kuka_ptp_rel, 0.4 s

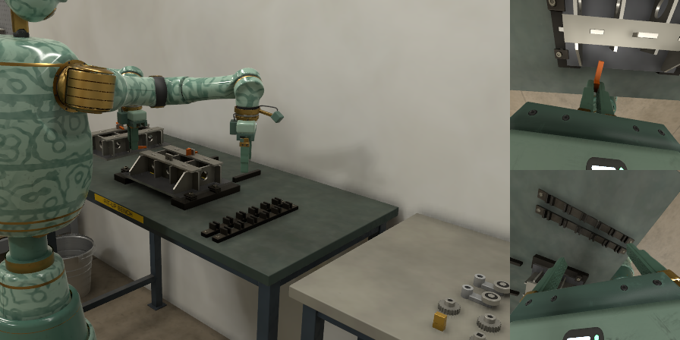R joints 82 -20 79 108 -38 -124 17, 392 -446 188, 0 0 -100, -86 -50 0, 110. L joints 85 14 -90 98 -134 109 31, 412 6 146, 0 1 -100, -32 -95 -1, 7. Torso joints 408. Base. Camera -806 -1249 650, 80 51 -32, 55 -83 3

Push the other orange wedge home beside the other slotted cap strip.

R: PTP_REL {A1 -0.08, A2 -0.11, A3 -0.01, A4 0.04, A5 0.00, A6 0.07, A7 0.04}
L: PTP_REL {A1 -2.84, A2 -11.59, A3 0.17, A4 -10.32, A5 -2.71, A6 0.00, A7 8.42}
L: GRIP(0.0)
